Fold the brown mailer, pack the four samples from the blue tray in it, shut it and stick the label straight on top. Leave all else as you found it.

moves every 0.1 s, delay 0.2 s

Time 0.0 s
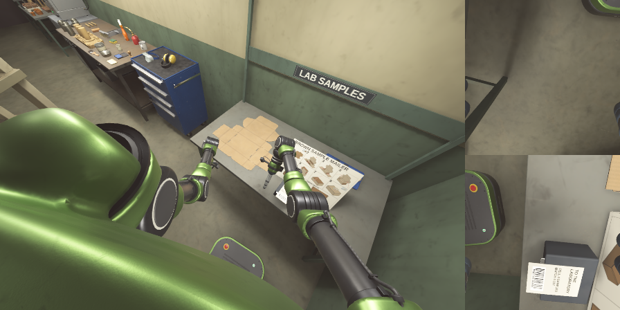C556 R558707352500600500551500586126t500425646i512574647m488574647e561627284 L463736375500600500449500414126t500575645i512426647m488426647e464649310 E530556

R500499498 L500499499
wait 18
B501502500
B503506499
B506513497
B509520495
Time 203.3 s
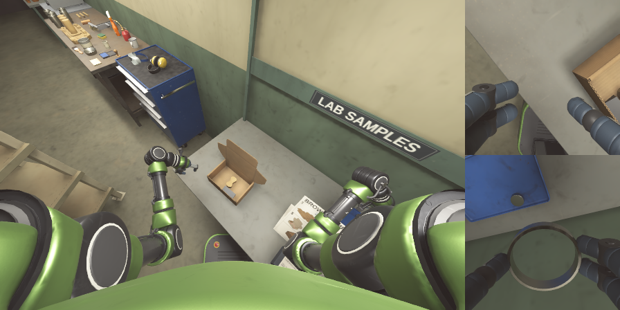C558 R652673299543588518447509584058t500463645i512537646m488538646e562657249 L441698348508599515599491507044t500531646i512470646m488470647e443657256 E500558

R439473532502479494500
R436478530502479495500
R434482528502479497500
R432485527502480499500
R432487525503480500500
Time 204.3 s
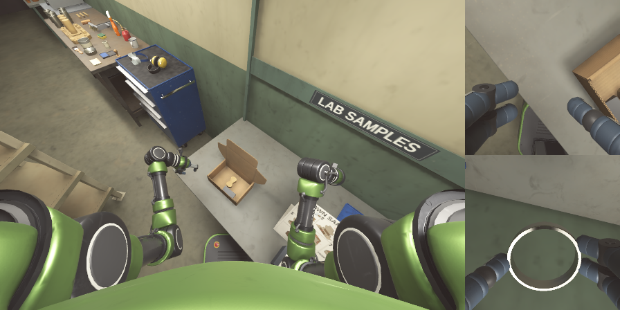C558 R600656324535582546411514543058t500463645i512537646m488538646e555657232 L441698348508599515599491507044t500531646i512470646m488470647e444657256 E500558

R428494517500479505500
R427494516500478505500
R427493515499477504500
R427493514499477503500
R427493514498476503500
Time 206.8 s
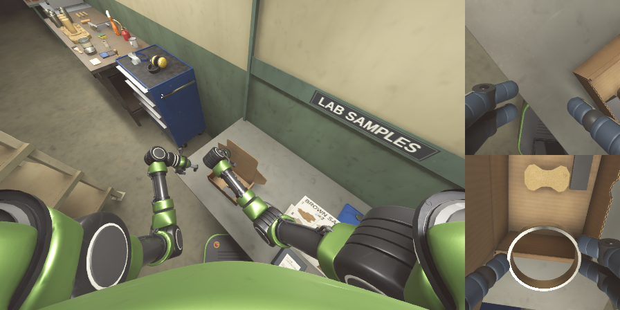C558 R489703356497600507450504414058t500463645i512537646m488538646e537652269 L441698347508599515599490507044t500531646i512470646m488470647e444657256 E500558

hold
hold
R501500499500500500500
hold
hold
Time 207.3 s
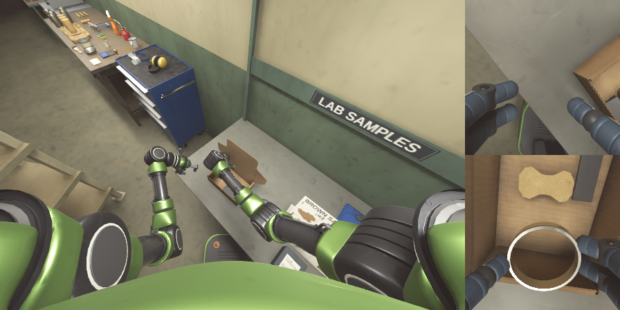C558 R489713356500600501454501411058t500463645i512537646m488538646e535650273 L441698347508599515599490507044t500531646i512470646m488470647e444657256 E500558

hold
R501514499
R501529498
R502545498
R501551499
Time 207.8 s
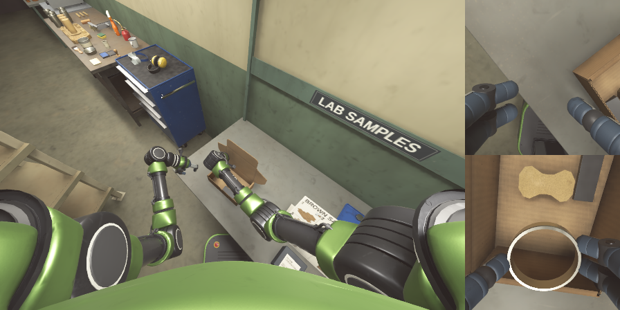C558 R489715356500600500454500411058t500463645i512537646m488538646e535650273 L441698347509599515599490507044t500531646i512470646m488470647e444657256 E500558

R501551499
R501546499
R501534498
R501524498t500511498i500489499m500490499
R501512498t500504500i500496500m500496500
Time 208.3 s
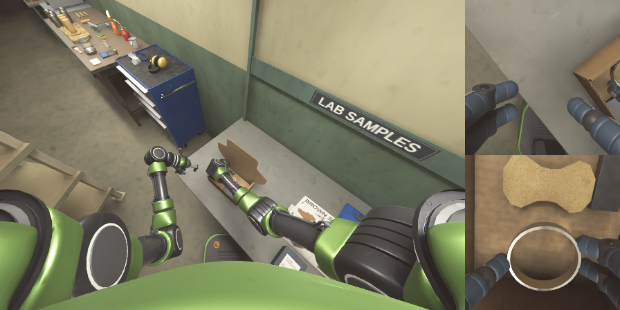C558 R489735356500600500454500411058t500463645i512537646m488538646e531648277 L441698347508599515599490507044t500531646i512470646m488470647e444657256 E500558

Rt500499500i500501500m500501500
Rt500498500i500502500m500502500
Rt500497500i500503500m500503500
Rt500496500i500504500m500504500
Rt500494500i500505500m500505500
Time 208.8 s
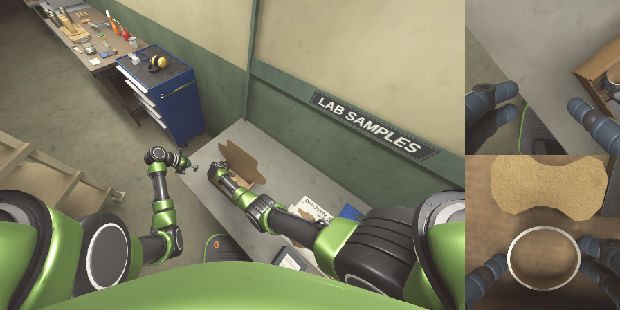C558 R489740356500600501454500411062t500460645i512539646m488540647e530646279 L441698347508599515599490507044t500531646i512470646m488470647e444657256 E500558

Rm500503500
hold
hold
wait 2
R501493499
R501487500
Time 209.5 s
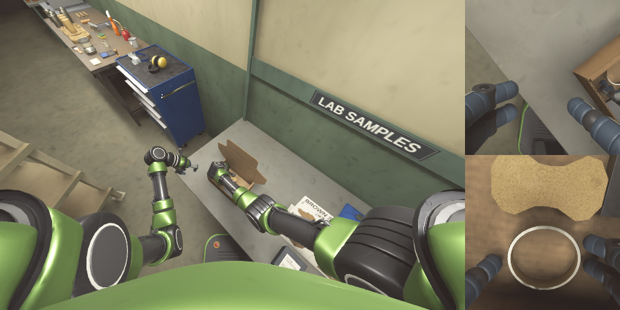C558 R489740356500600501454500411073t500454645i512544646m488544647e530646279 L441698347508599515599490507044t500531646i512470646m488470647e444657256 E500558

R501487499
R501491499
hold
hold
hold
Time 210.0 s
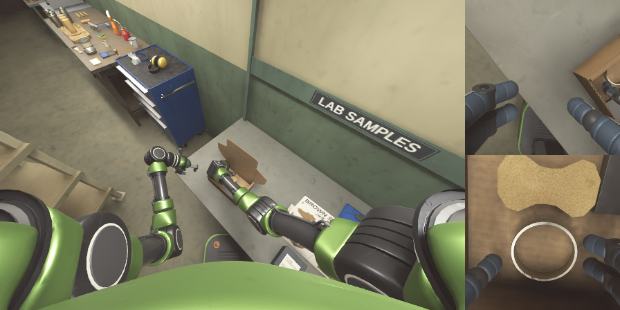C558 R489736356500600501454500411073t500454645i512544646m488544647e531647278 L441698347509599515599490507044t500531646i512470646m488470647e444657256 E500558

R501481499
R501462499
R501446499
R501440498t500505500i500496500m500496500
R502435496504501500500t500507500i500494500m500494500
R503431493508501500500t500505500i500496500m500496500
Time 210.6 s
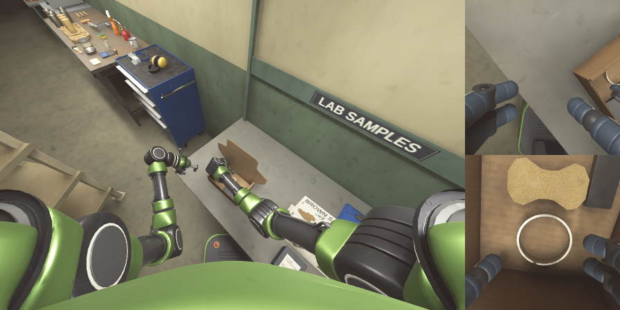C558 R489727356500600501454501411073t500454645i512544646m488544647e533649274 L441698347509599514599490507044t500531646i512470646m488470647e444657256 E500558

R506428487511502500500i500497500m500497500
R510429480512502499500t500505500i500495500m500495500
R516432472511503499500
R520436465511504499500t500505500i500495500m500495500
R526441459510506498500t500504500
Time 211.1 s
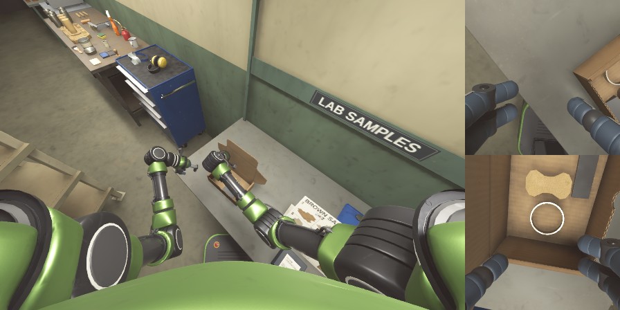C558 R490700353500599511452510413062t500460645i512539646m488539647e539653266 L441698347509599514599490507044t500531646i512470646m488470647e444657256 E500558

R530447454509507498500t500510498i500492499m500492499
R537454453509509497500t500503500i500498500m500498500
R544462453508511496500t500498500
R554473460508515495500t500495501
R563482469507519493500i500502500m500502500
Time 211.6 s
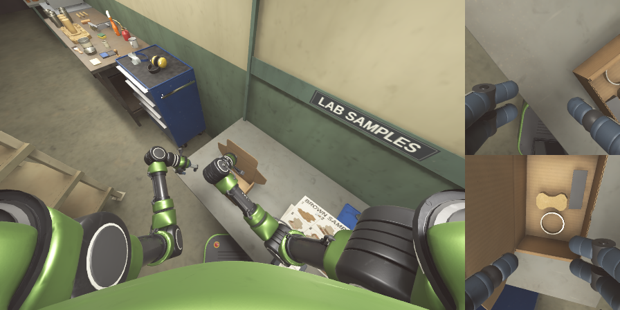C558 R500676338503597525446523419044t500470644i512531646m488531646e548657254 L441698348509599515599490507044t500531646i512470646m488470647e444657256 E500558

R570492481507521492500
R573498491507522491500
R574502498507521491500
R575503502507520491500
R575503504508519491500
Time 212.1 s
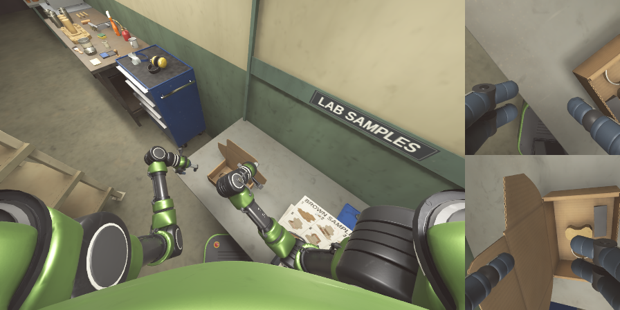C558 R521669327516593532433534434051t500466645i512533646m488533647e560657243 L441698348509599515599490507044t500531646i512470646m488470647e444657256 E500558

R575503504508518491500
R576503504507517491500
R576502503506516491500
R576503502505515492500
R575503501504515492500
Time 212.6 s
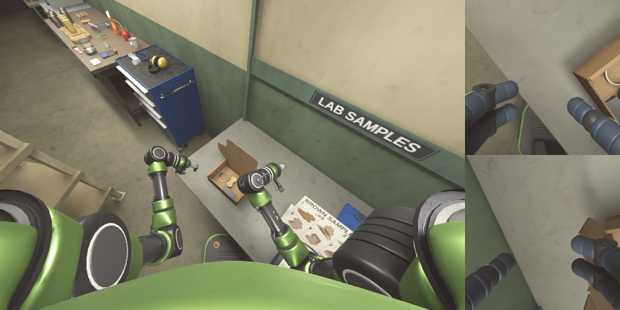C558 R555670328536587534422549460051t500466645i512534646m488534646e565656233 L441698348508599515599490507044t500531646i512470646m488470647e444657256 E500558

R576504498504514493500
R576505496503514494500
R576506493503513495500
R575507491502513496500
R575508488502513497500
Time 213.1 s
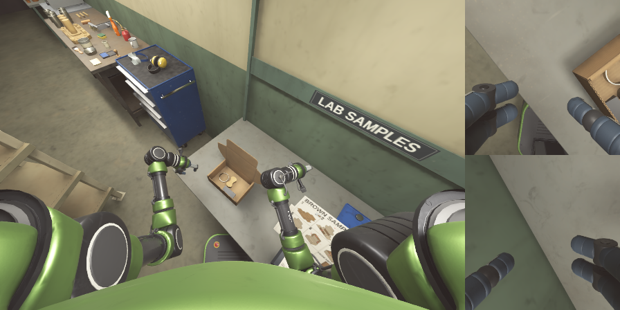C558 R585671329551581530421557479051t500466645i512534646m488534646e562656226 L441698348508599515599490507044t500531646i512470646m488470647e444657256 E500558

R574510485502513498500
R573512482502513500500
R572513479501513502500
R572516477501513504500
R570518474501513506500
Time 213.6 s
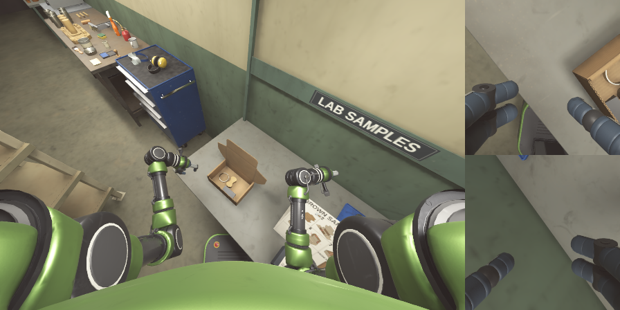C558 R615674324557579522420560494051t500466645i512534646m488534646e554656227 L441698348508599515599490507044t500531646i512470646m488470647e444657256 E500558

R568522471502514508500
R566525469502515510500
R564530467502516512500
R561534466502516514500
R557538465501516516500
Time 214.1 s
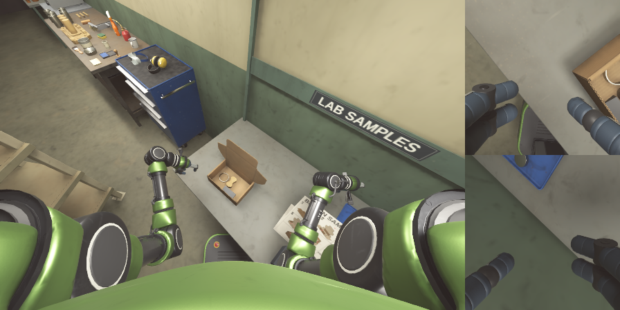C558 R642682314553584513415552511051t500466645i512534646m488534646e552657236 L441698348508599515599490507044t500531646i512470646m488470647e444657256 E500558

R554541465501516518500
R550543467501517519500
R547544469501517519500
R544546471500516519500
R542547472500515520500
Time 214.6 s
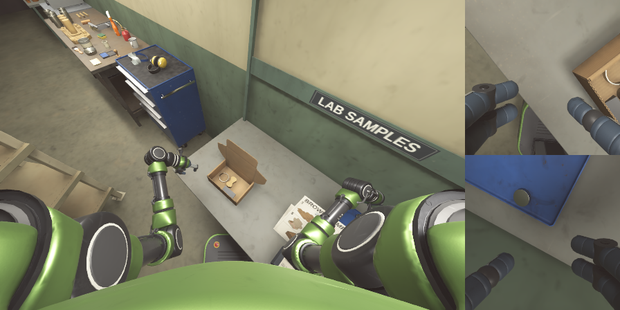C558 R664698300534594505410531531051t500466645i512534646m488534646e562657249 L441698348508599515599490507044t500531646i512470646m488470647e443657256 E500558

R541548473499515520500
R538546475499514519500
R527533482499510514500
R514517489
R504505495
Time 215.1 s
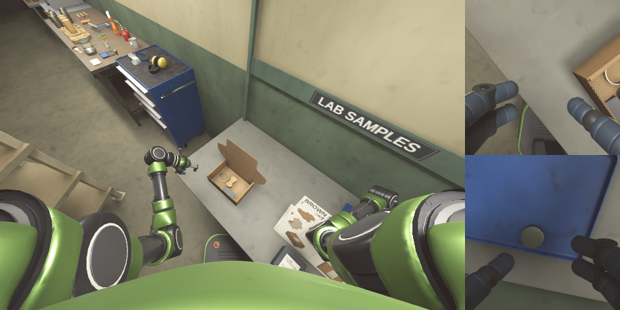C558 R681717290507600500414506550051t500466645i512534646m488534646e585652259 L441698348508599515599490507044t500531646i512470646m488470647e443657256 E500558

R499500498500501500500
hold
hold
hold
R504510505t500502500i500499500m500498500
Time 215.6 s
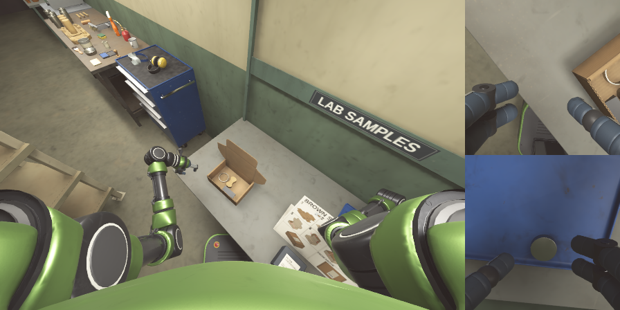C558 R684722287500600500416500555051t500466645i512534646m488534646e593649261 L441698348508599515599490507044t500531646i512470646m488470647e443657256 E500558

R508521510t500506499i500496499m500496499
R509530513t500502500i500498500m500498500
R508532511t500499500i500500501m500500501
R504530507i500501501m500501501
R502528503m500501500
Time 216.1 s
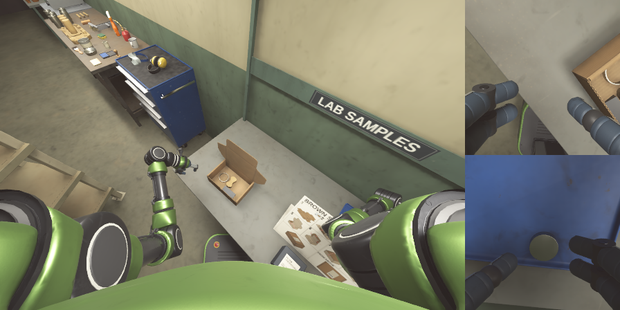C558 R686726289500600500416501555046t500469645i512532646m488532646e597646264 L441698348508599515599491507044t500531646i512470646m488470647e443657256 E500558

R499523500
R499516499
R498509499
hold
hold
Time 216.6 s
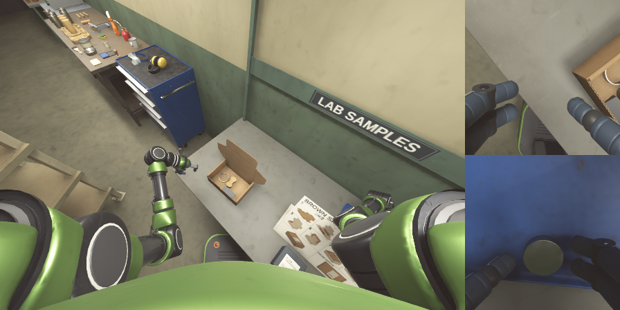C558 R688739291500600500416500555049t500467645i512533647m488532647e605641268 L441698348508599515599491507044t500531646i512470646m488470647e443657256 E500558

Rt500504500i500496500m500496500
Ri500495500m500495500
Rt500505500
Rt500505500i500495500m500495500
Rt500504500i500495500m500495500
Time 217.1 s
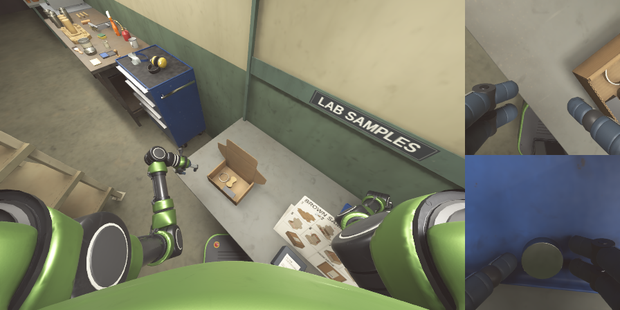C558 R688740292500600500416500555045t500469645i512531647m488530646e606640269 L441698348508599515599491507044t500531646i512470646m488470647e443657256 E500558

Rt500504500i500495500m500495500
Rt500504500i500495500m500495500
Rt500499500i500495500m500499500
Rt500499500i500495500m500501500
Ri500495500
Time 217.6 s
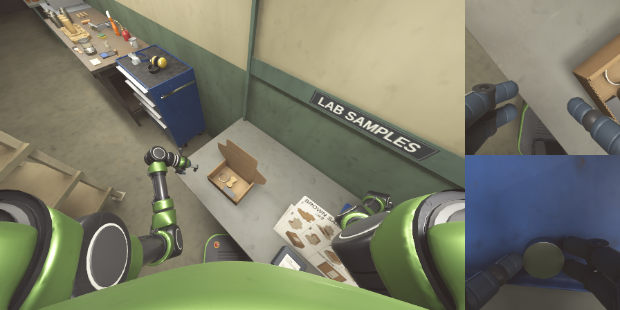C558 R688740292500600500416500555035t500474645i512526646m488525647e606640268 L441698348508599515599491507044t500531646i512470646m488470647e443657256 E500558

Ri500495500
Ri500501500
Rt500506499i500497499m500496499
Rt500512497i500492498m500491498
Rt500516495i500489497m500488497
Rt500514495
Ri500488497m500488497
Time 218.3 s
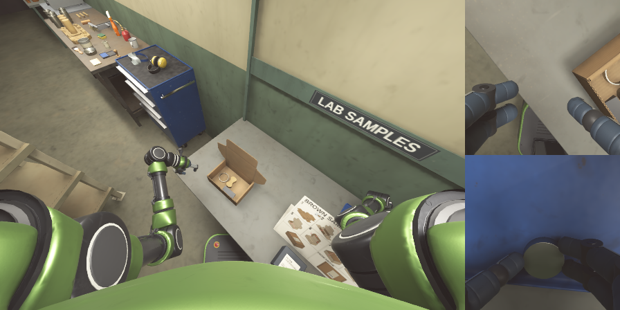C558 R688740292501600500416500555031t500475645i512522646m488524646e606640268 L441698348508599515599491507044t500531646i512470646m488470647e443657256 E500558

Rt500513496
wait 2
R499496498
R500489498
R500477498t500511497i500490497m500490497
R499464499500499499500t500508498i500492498m500491498
R498450501500497493500
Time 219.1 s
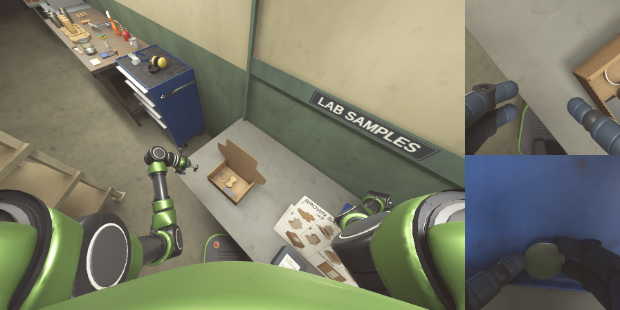C558 R688739291500600500416500555029t500476645i512521646m488524646e605641268 L441698348508599515599491507044t500531646i512470646m488470647e443657256 E500558

R496439504500493486500t500510497i500490497m500490498
R495432509499491481500t500512496m500489497
R494429516499490479500t500514495i500488496m500488496
R490432525499490479500
R483437532499489481500t500513496
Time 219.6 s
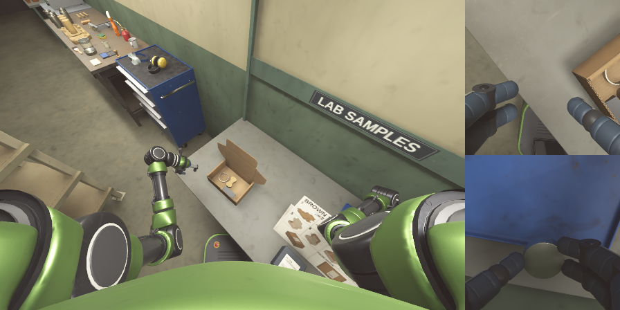C558 R688720293512599500414511550030t500476645i512521646m488524647e590650262 L441698348508599515599491507044t500531646i512470646m488470647e443657256 E500558

R470446536499490485500
R458455537499490488500
R447465534500491492500
R439472531502491495500
R435478526503492497500
